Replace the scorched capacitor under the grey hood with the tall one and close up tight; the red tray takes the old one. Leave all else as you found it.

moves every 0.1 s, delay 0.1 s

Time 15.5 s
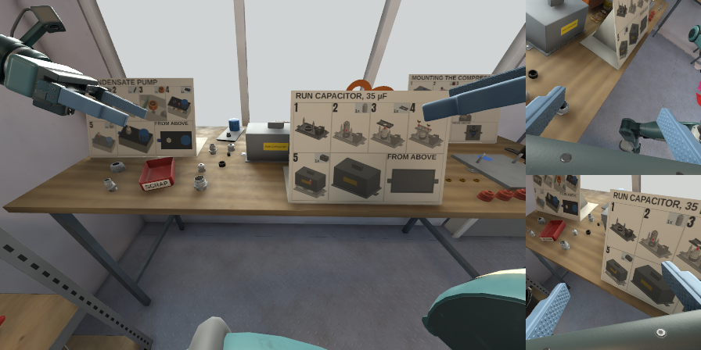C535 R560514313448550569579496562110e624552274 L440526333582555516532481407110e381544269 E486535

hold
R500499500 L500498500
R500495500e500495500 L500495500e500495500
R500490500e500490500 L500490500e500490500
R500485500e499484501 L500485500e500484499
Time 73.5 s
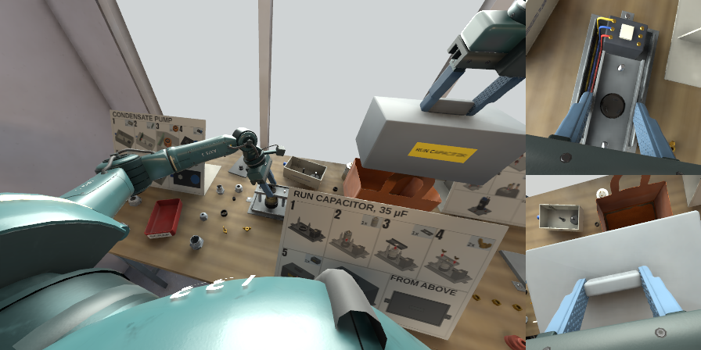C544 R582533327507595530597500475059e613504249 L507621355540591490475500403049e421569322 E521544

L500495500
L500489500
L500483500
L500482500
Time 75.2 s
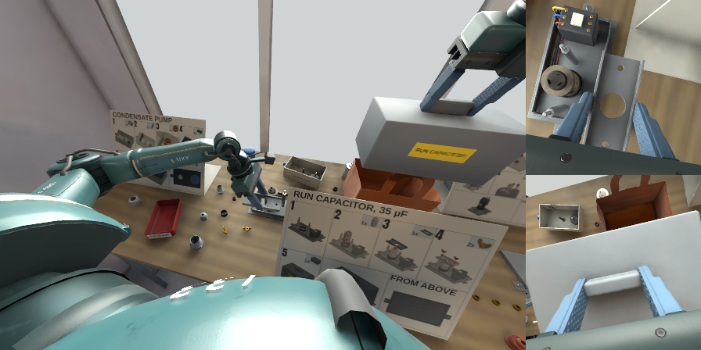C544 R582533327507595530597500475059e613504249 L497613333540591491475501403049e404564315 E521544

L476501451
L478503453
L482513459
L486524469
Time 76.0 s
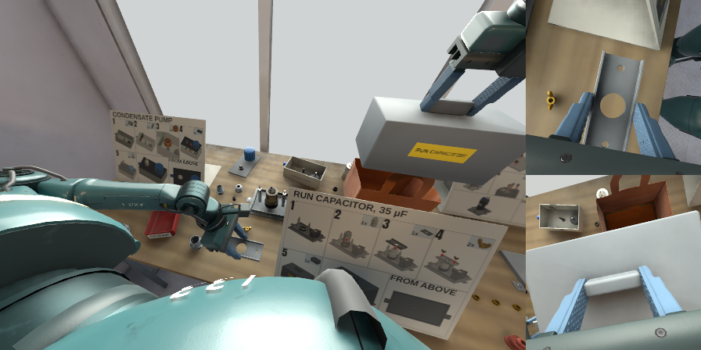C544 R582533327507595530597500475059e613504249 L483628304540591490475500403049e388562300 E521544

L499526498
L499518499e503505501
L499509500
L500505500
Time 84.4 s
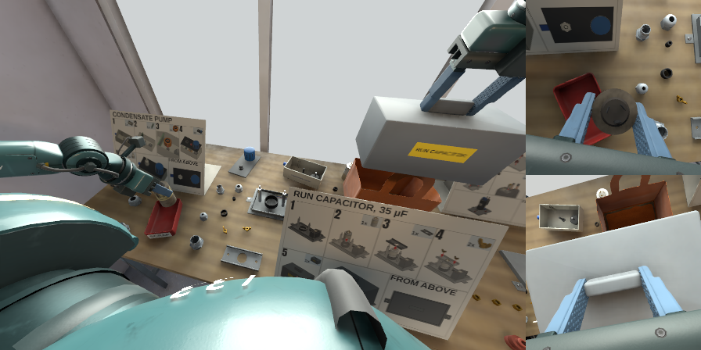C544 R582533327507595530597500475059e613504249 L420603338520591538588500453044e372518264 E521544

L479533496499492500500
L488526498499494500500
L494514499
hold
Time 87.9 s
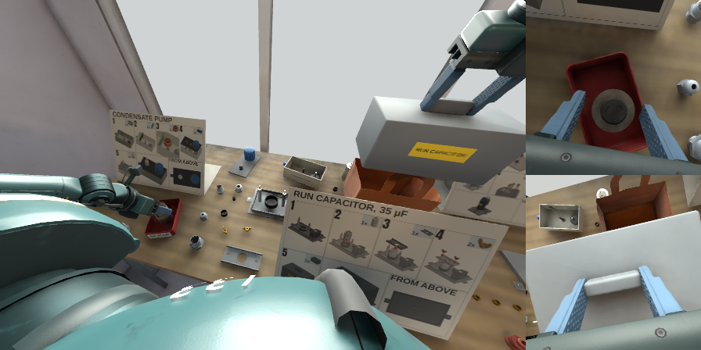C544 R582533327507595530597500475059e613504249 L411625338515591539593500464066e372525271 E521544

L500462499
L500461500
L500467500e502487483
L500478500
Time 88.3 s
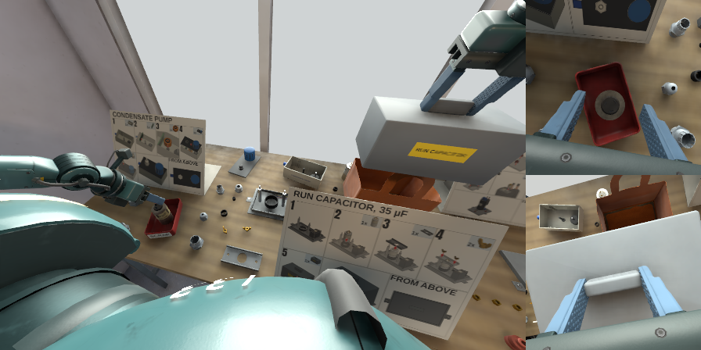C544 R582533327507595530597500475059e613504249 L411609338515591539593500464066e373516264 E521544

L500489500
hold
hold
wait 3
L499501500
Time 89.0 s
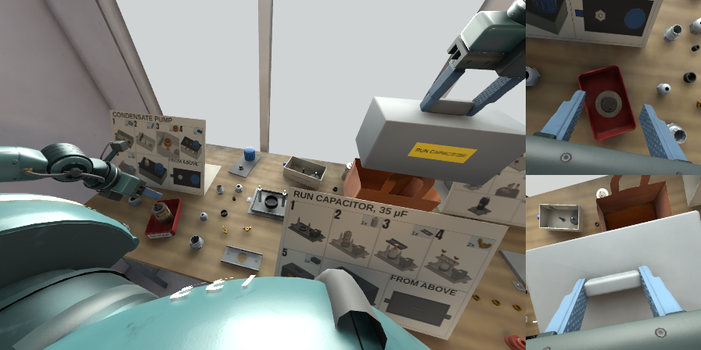C544 R582533327507595530597500475059e613504249 L411605338515591539593500464066e373514261 E521544

hold
hold
hold
B500500498
B501499490
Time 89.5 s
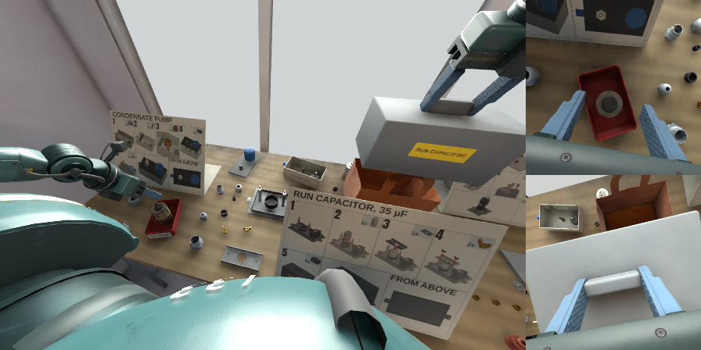C544 R582533327507595530597500475059e613504249 L411605338515591539593500464066e373514261 E521544

B501498478
B502496466
B503495456
B504494446
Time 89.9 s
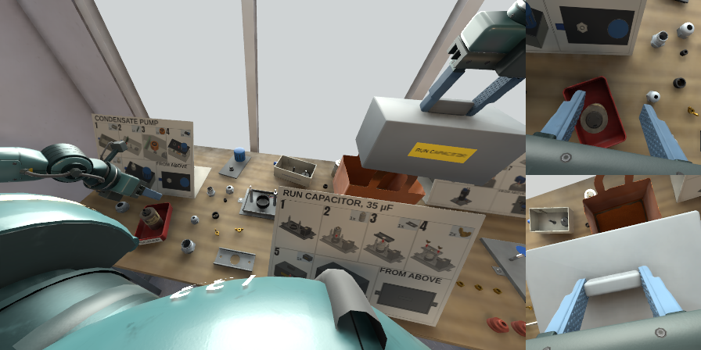C544 R582533327508595530597500475059e612504251 L411606338515591539593500464066e372514259 E521544

B505493439
B505492431
B505492425
B506491421
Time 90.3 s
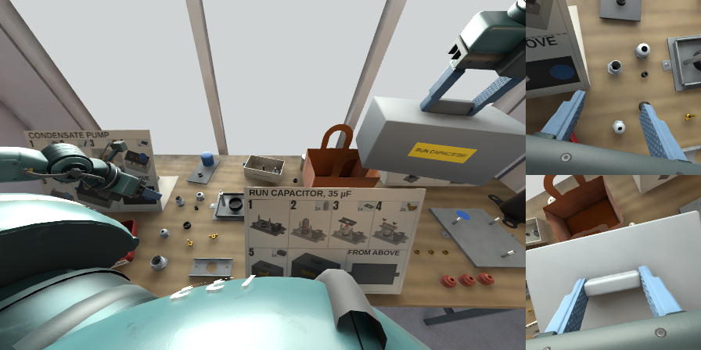C544 R582533327507595530597500475059e612504252 L411606338515591539593500464066e372514257 E521544

B506491420
B506491419
B505491420
B505491423
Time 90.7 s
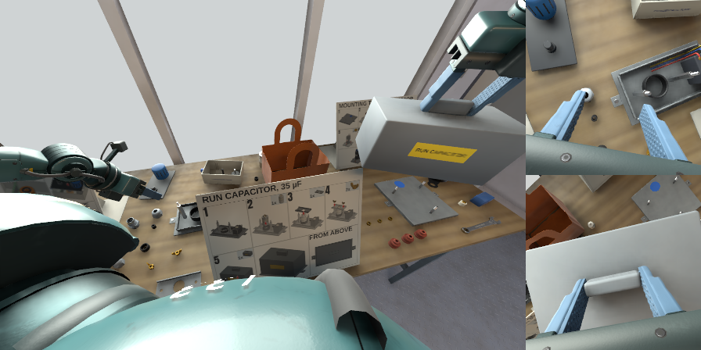C544 R582533327507595530597500475059e612504252 L411606338515591539593500464066e371515257 E521544

B505492427
B505493435
B504494443
B503495451
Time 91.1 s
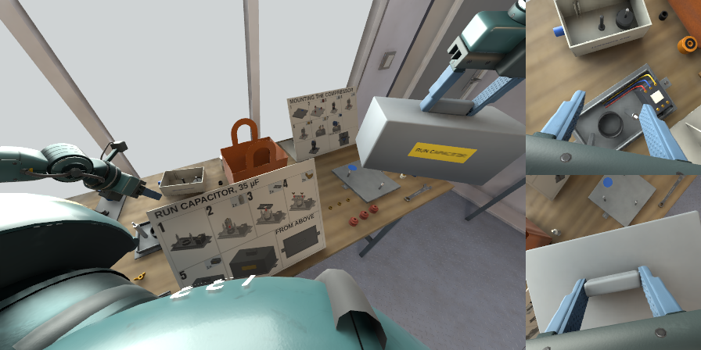C544 R582533327507595530597500475059e612504251 L411605338515591539593500464066e372515258 E521544

B503496462
B502497473
B501498484
hold
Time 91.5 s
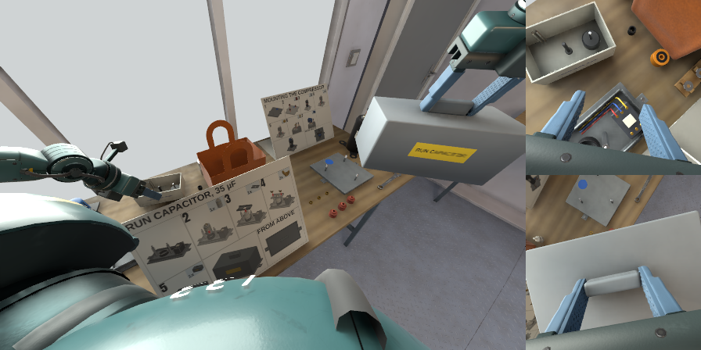C544 R582533327507595530597500475059e613504249 L411605338515591539593500464066e373514260 E521544

hold
hold
hold
hold
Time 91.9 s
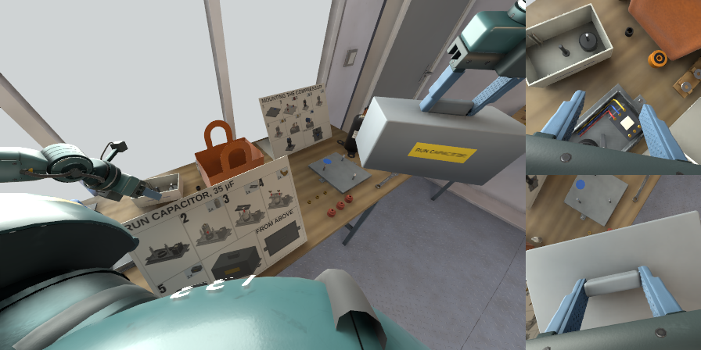C544 R582533327508595530597500475059e613504249 L411606338515591539593500464066e373514261 E521544

L501501507501502499487
L501502517502505499500
L502504532503509498500
L503505544504512497500
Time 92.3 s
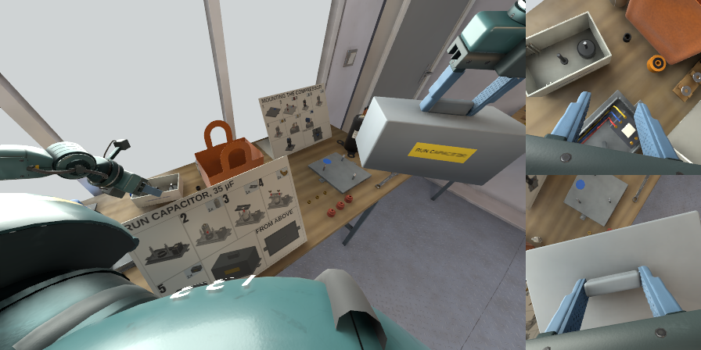C544 R582533327507595530597500475059e613504249 L411606343518590540591500459053e373516263 E521544

L503506551505514496500
L503506553505515496500
L503506553506515496500
L504506553506515496500
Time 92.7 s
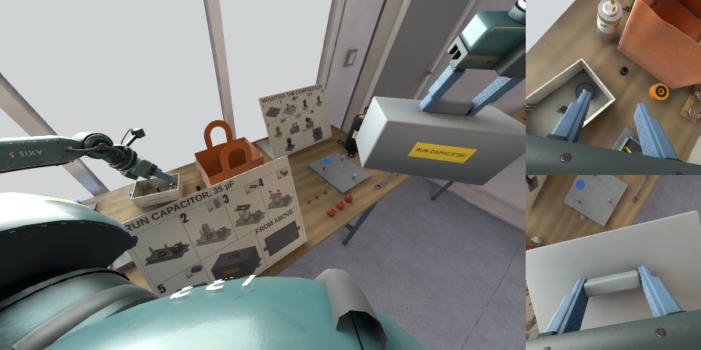C544 R582533327507595530597500475059e613504249 L413609364532586540581497441053e372529275 E521544

L505507552506515496500
L508508550506515496500
L514511546506515497500
L519513540505513497500
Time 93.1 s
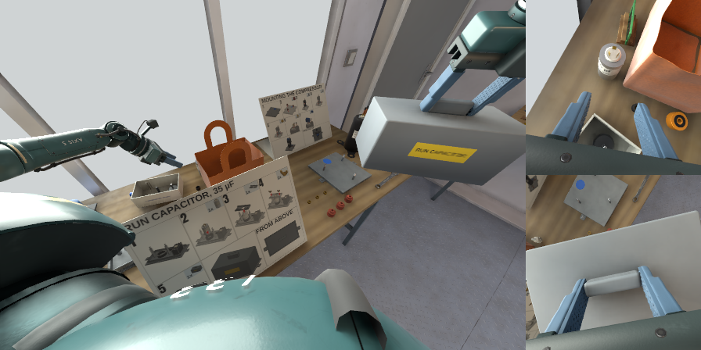C544 R582533327507595530597500475059e613504249 L416612386546580538566498425053e378544292 E521544

L518511529504510498500
L513507518503506499500
L506504508502503500500
hold
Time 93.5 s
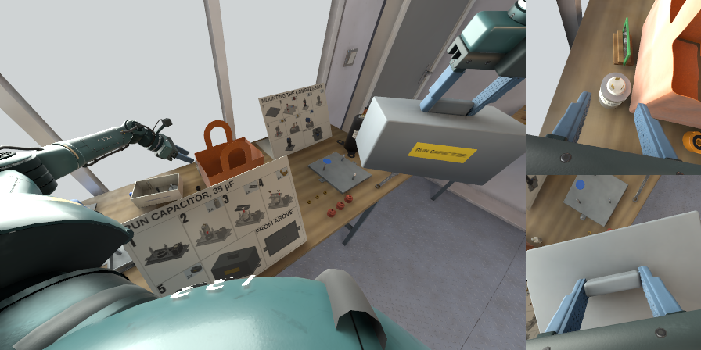C544 R582533327507595530597500475059e613504249 L423616397554577535555500416053e389555304 E521544

hold
hold
L502502501
L505505502500501500500
L508509504500502500500
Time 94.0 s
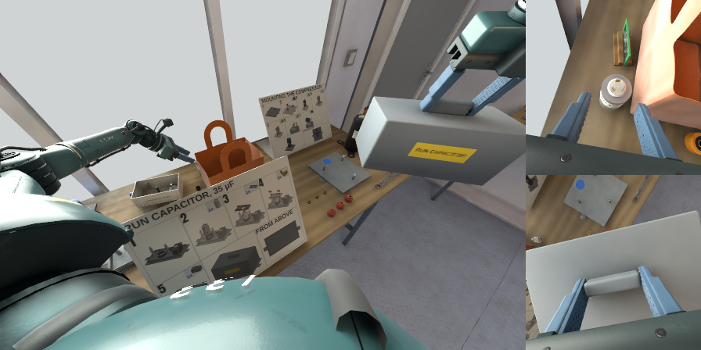C544 R582533327507595530597500475059e613504249 L423617397554577535555500416053e390555305 E521544

L508512505500502500500
L510514505500502500500
L509515505
L509515505
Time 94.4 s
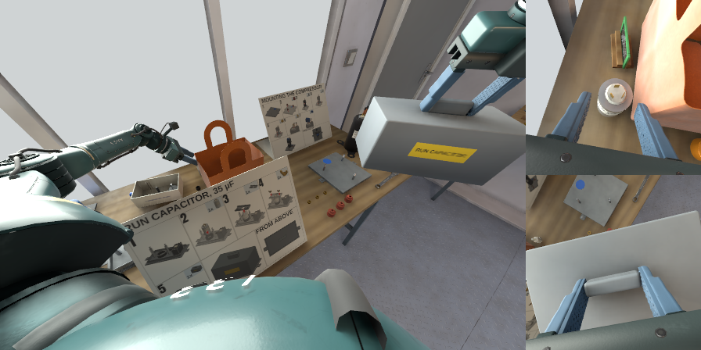C544 R582533327507595530597500475059e613504249 L427621399555577534552500415053e394559308 E521544

L509515505
L507513504
L504509503
L502505502
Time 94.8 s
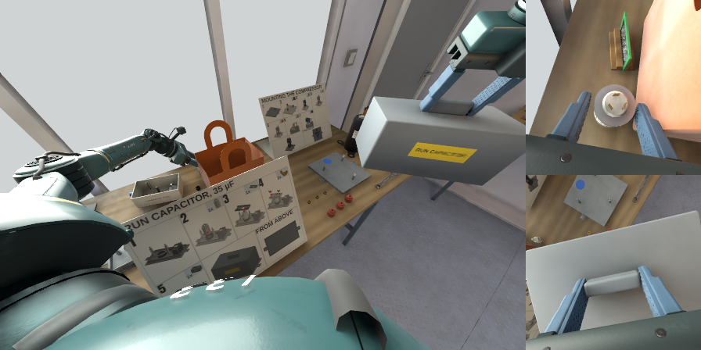C544 R582533327507595530597500475059e613504249 L430627401555577533552500414053e398562311 E521544

hold
hold
L500500500500500500460
L500500500500500500460
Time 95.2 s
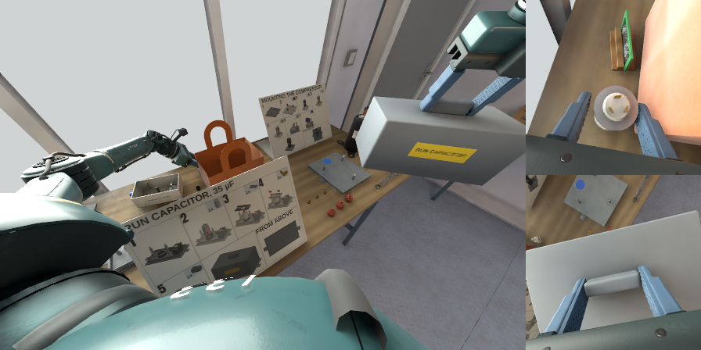C544 R582533327507595530597500475059e613504249 L431629401555577533552500415053e399563312 E521544

L500500500500500500460
L500500500500500500490
L500499500500500500490
L499496499500500500490
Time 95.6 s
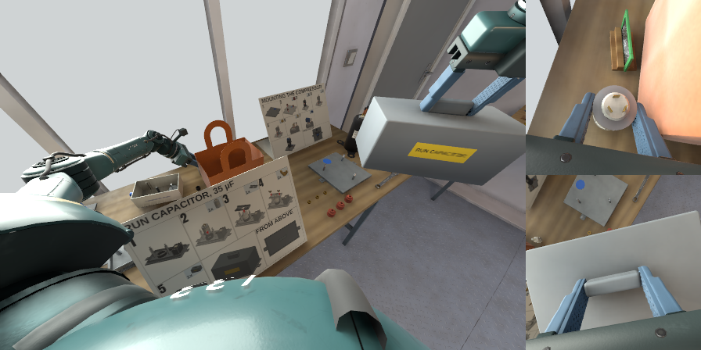C544 R582533327507595530597500475059e613504249 L431629401555577533552500415044e399563312 E521544

L498491499
L495481497
L492472495
L487463492e480477488
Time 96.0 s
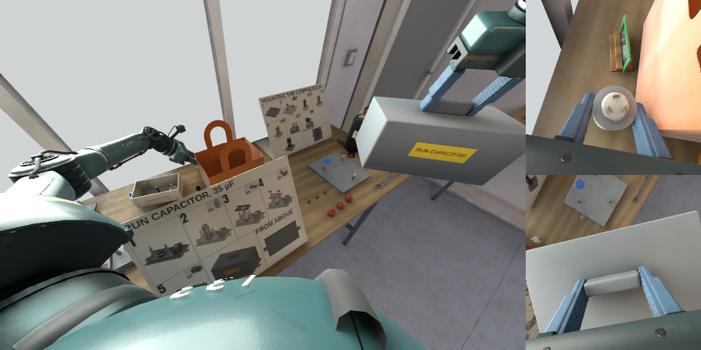C544 R582533327507595530597500475059e613504249 L430623400555577533552500415044e397561310 E521544

L484457490
L481457488
L482460488
L486469491
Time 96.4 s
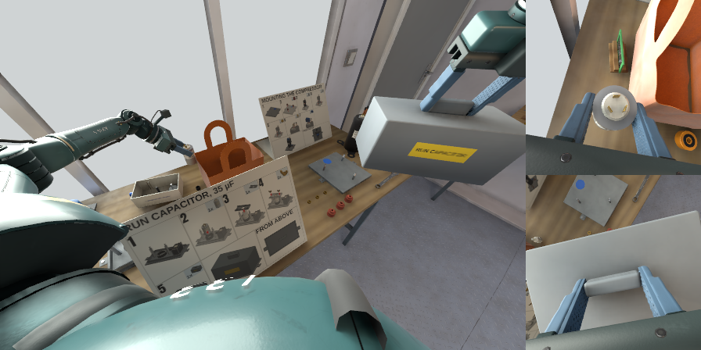C544 R582533327507595530597500475059e613504249 L423606396555577534552500415044e388552305 E521544

L491479494
L496491497
hold
hold
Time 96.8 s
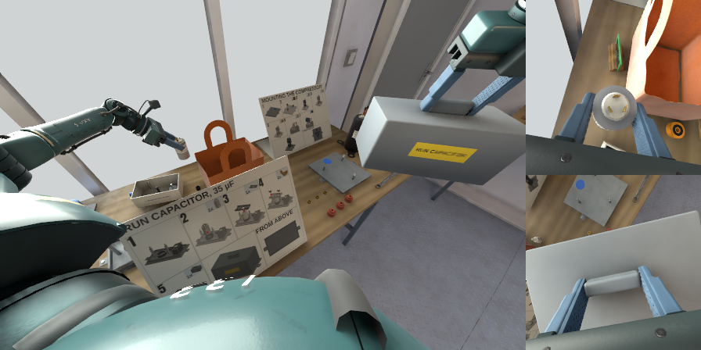C544 R582533327507595530597500475059e613504249 L419599394555577533552500415044e385548301 E521544

L498499493
L496499484500498500500
L492498471500496500500
L490498460500495499500
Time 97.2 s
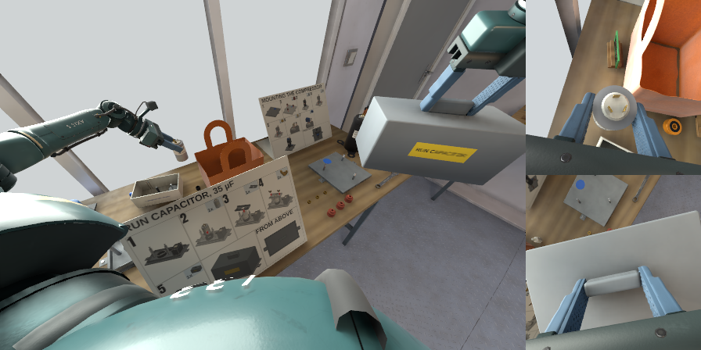C544 R582533327507595530597500475059e613504249 L418599390554577535554500416044e382546298 E521544

L488498453500494499500
L488498450500494500500
L488498449500494500500
L488499449499494500500
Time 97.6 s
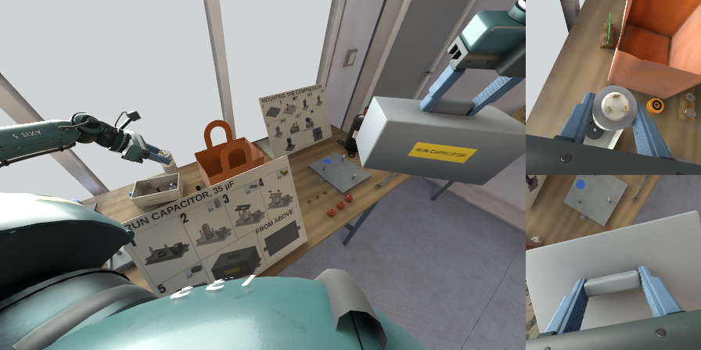C544 R582533327507595530597500475059e613504249 L413598370551576540561501421044e373534280 E521544

L488499450499494500500e496472457
L488498450500494500500e498478453
L488498452500494499500e501481454
L489499455500495500500
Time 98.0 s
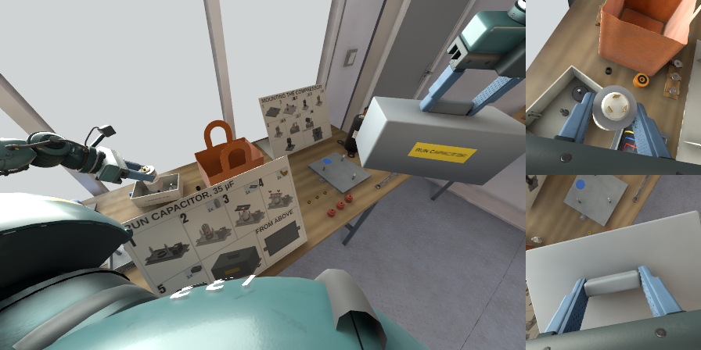C544 R582533327507595530597500475059e613504249 L408598349547576544568500427044e371522261 E521544

L492499466499496500500
L495499478
L498500490
L499500497500500500500
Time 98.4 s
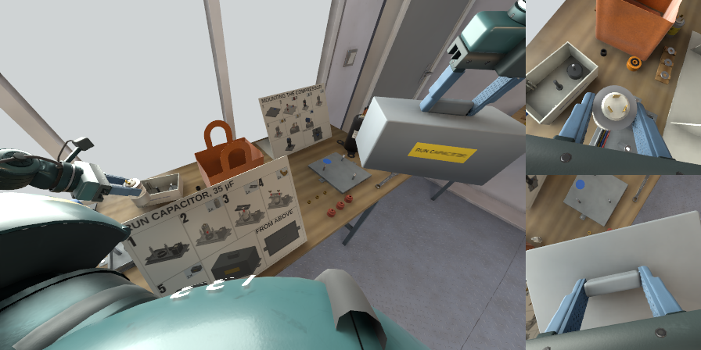C544 R582533327507595530597500475059e613504249 L405597336545577546572500430044e373516247 E521544

hold
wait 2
B500500501
L501500501 B500500502
L503500502 B500500503
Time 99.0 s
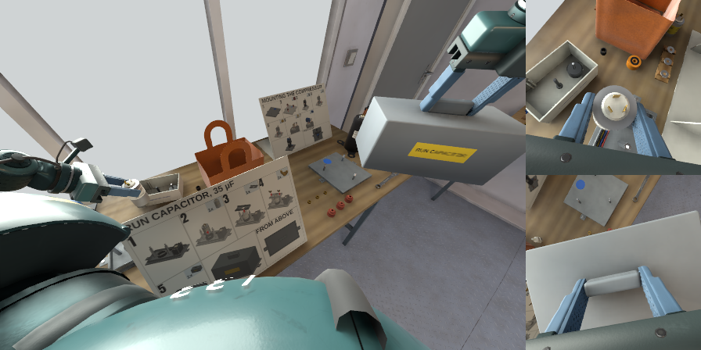C544 R582533327507595530597500475059e613504249 L405597336545577546572500431044e373516247 E521544

L504500503500501500500 B500501504
L505499503 B499501505
L505499504500501500500 B499501506
L507499505500502500500 B499501507
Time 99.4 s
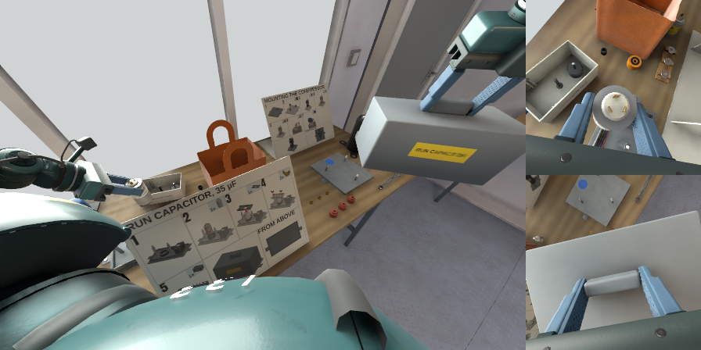C544 R582533327507595530597500475059e613504248 L407597337545577546571500430044e373516248 E521544

L508500506 B500501509
L509500506500502500500 B499501510
L510500507501502500500 B499501511
L512499507501503500500 B499501512
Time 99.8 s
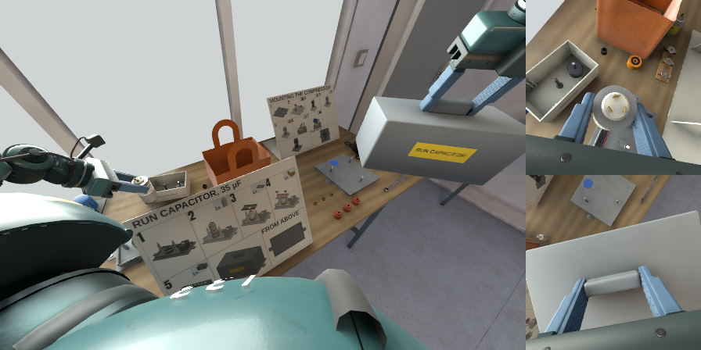C544 R582533327507595530597500475059e613504248 L410597340546577544569500428044e373516252 E521544

L513499508500503499500 B499501513
L514500508500503500500 B499501514
L514500509500503500500 B499502515
L515499509500503500500 B499502516
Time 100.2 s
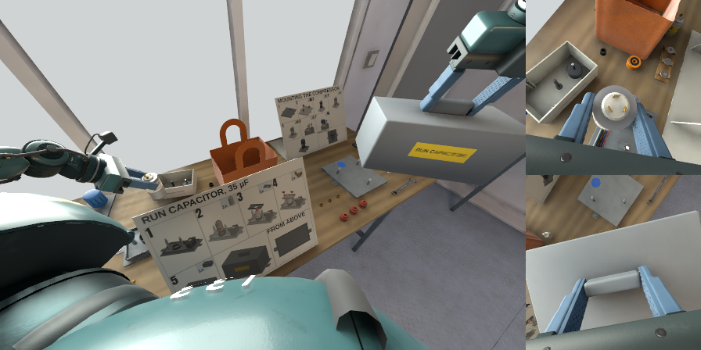C544 R582533327508595530597500475059e613504248 L416597343548577543566500425044e372517257 E521544

L516499510500503500500 B499502517
L517499510500503500500 B498501518
L519499510500504500500 B498502519
L520500509500504499500 B498502520
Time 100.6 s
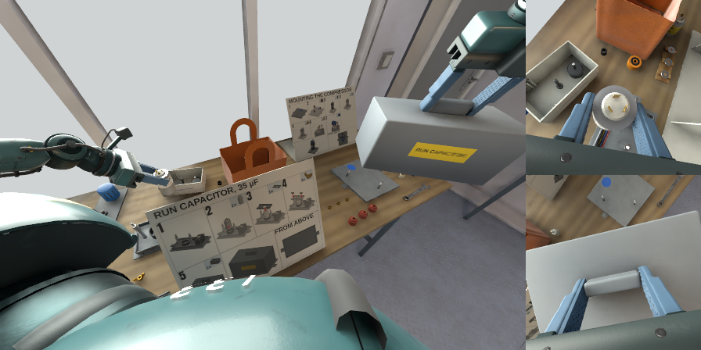C544 R582533327507595530597500475059e613504248 L423597347550577540562500422044e372519264 E521544

L520500510501504499500 B499502520
L520500511500504500500 B499502521
L522499510500504500500 B498502521
L523499510500504500500 B498502522
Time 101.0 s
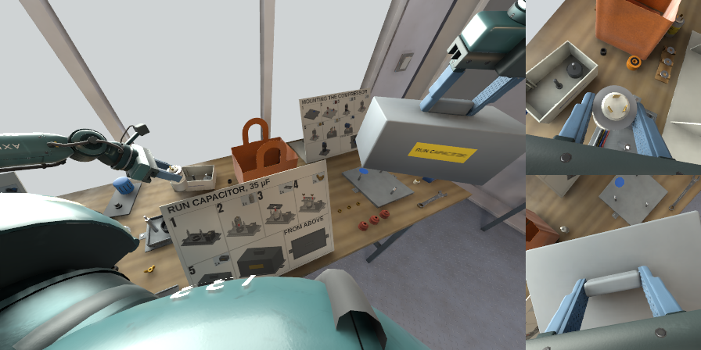C544 R582533327507595530597500475059e613504248 L432597352553577537558500418044e373522271 E521544

L524499510500505500500 B498503523
L524499510500505500500 B498503524
L524500510500505500500 B498502524
L526499509501505499500 B498502524
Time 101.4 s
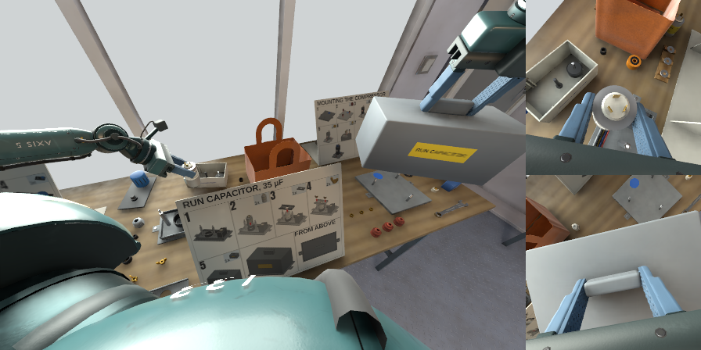C544 R582533327508595530597500475059e613504247 L442597356555577533552500414044e374528279 E521544

L527499508501504499500 B498503524
L526500509500504500500 B498503525
L526500509500505500500 B498503526
L527499508500505500500 B498502526
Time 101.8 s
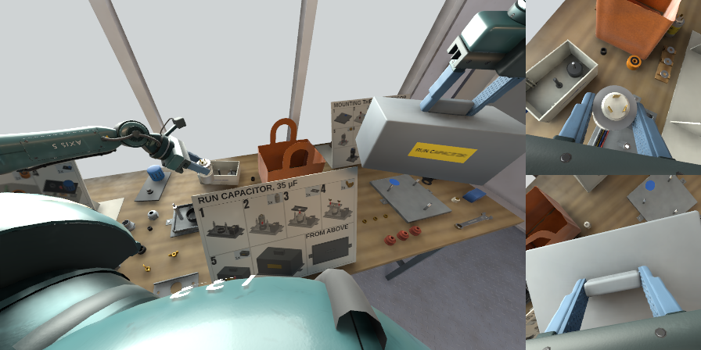C544 R582533327508595530597500475059e614504248 L453597360557577529546500411044e376537287 E521544

L528499507500505500500 B498502526
L528499507500505500500 B498502525
L528499507500505500500 B498503525
L528499506500505500500 B498503526
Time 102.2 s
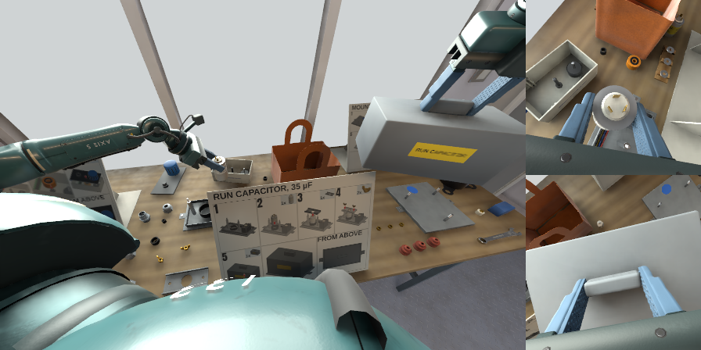C544 R582533327508595530597500475059e613504248 L465597363559577525539500408044e381547295 E521544

L528499505501505499500 B498503526
L529500505501505500500 B498503526
L529500504500505500500 B498503526
L528500504500505500500 B498502525
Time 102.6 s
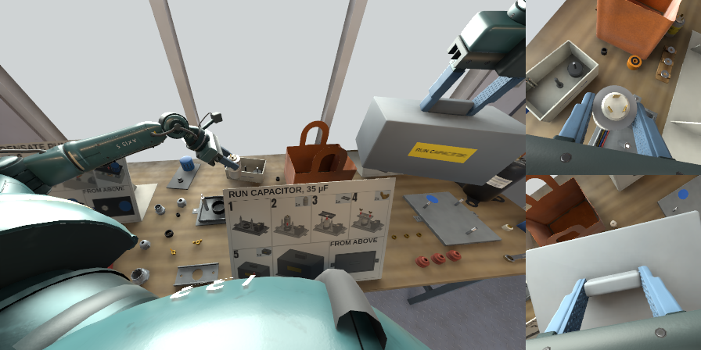C544 R582533327508595530597500475059e613504248 L477597365561577521532500405044e388556303 E521544

L527499503500505500500 B498502525
L527499502500505500500 B498502525
L527499502500505500500 B498503524
L526500502500504499500 B498503523
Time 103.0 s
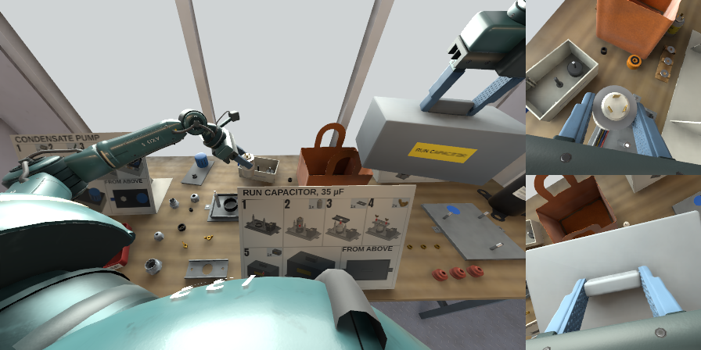C544 R582533327507595530597500475059e613504248 L488597367562577516525500403044e397561310 E521544

L526500501500504500500 B498503523
L525499500500504500500 B498502523
L525499500500505500500 B498502522
L524499500501505500500 B498502522
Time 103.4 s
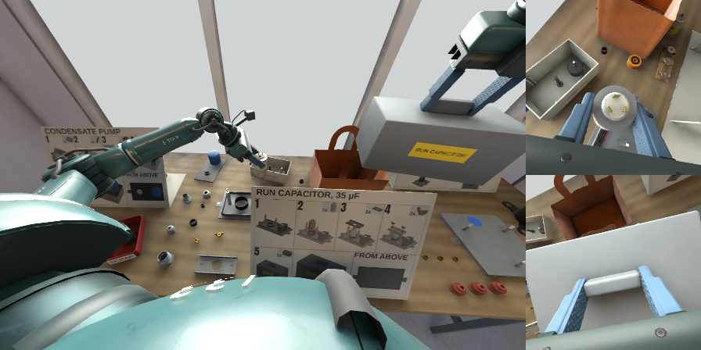C544 R582533327508595530597500475059e613504248 L499597367563577512518500402044e405564316 E521544

L523499499501504500500 B499502521
L522499499500504499500 B499502520
L521500499500504499500 B498502519
L521500498500503500500 B498502519
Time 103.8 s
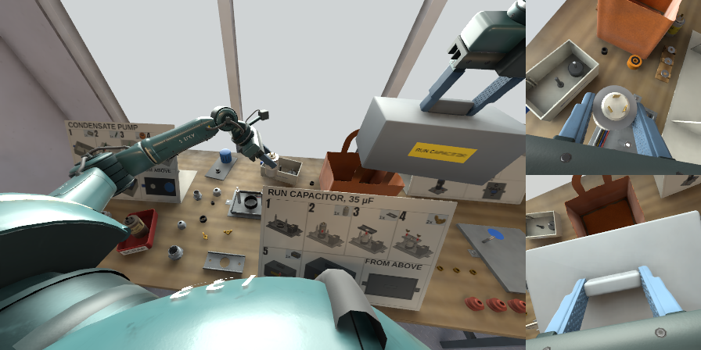C544 R582533327508595530597500475059e613504248 L509597367564576508512500401044e413566320 E521544

L519499498500503500500 B499502518
L519499499500503500500 B499502516
L518500499500503500500 B499502515
L516499498500503500500 B499501515
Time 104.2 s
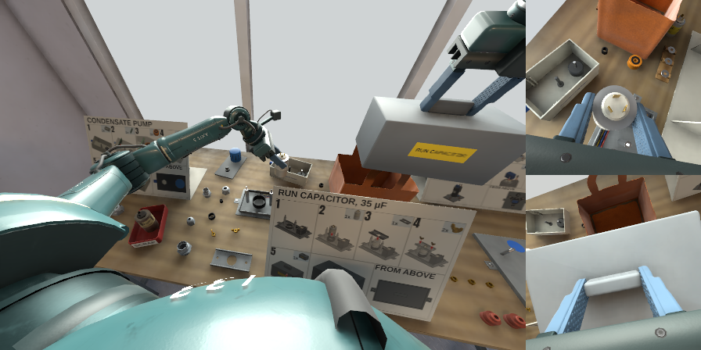C544 R582533327508595530597500475059e613504248 L518597366564576505507500400044e420567322 E521544

L514499497500503500500 B499501514
L514500497500502500500 B499501513
L513500498500502500500 B499502511
L511499499500502500500 B499501511
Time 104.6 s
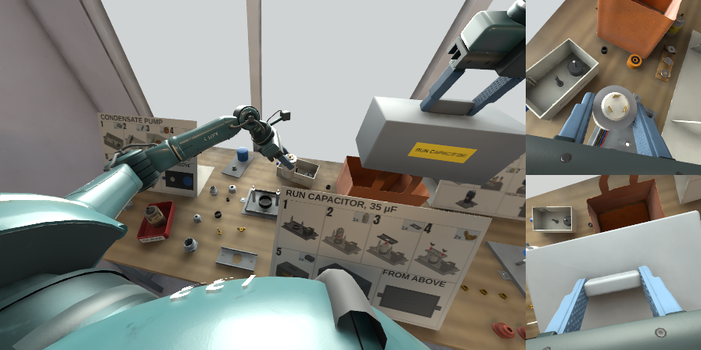C544 R582533327507595530597500475059e613504248 L524597365564577502504500400044e426568324 E521544

L510499498500502500500 B499501509
L509499498500502500500 B499501508
L509499498 B499501507
L506500499500501500500 B500500506
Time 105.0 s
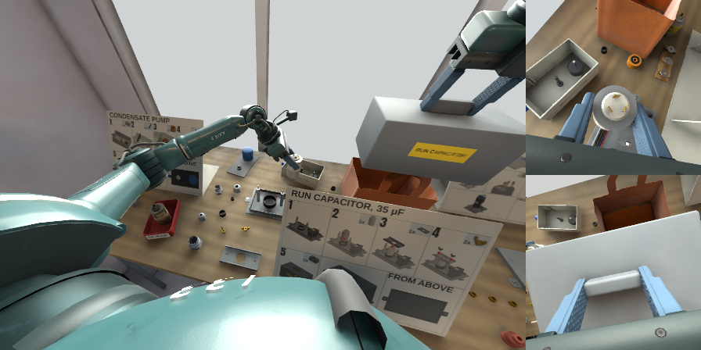C544 R582533327507595530597500475059e613504248 L528597365564577500500500400044e430568325 E521544

L504500499 B500500505
L504500499 B500501504
L503499499500501499500
B500500501
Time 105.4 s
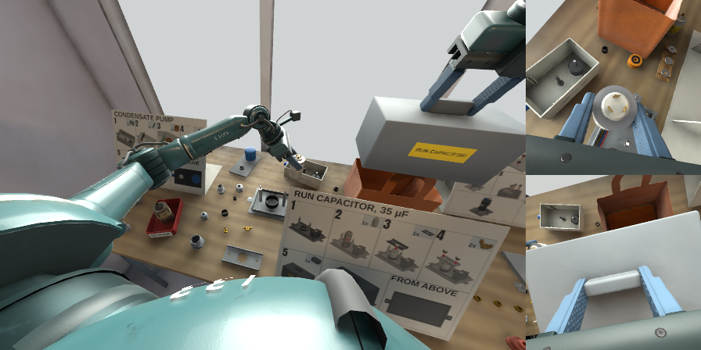C544 R582533327507595530597500475059e613504249 L530597364564577500500500400044e431568325 E521544

L500499500500500500500
hold
hold
hold
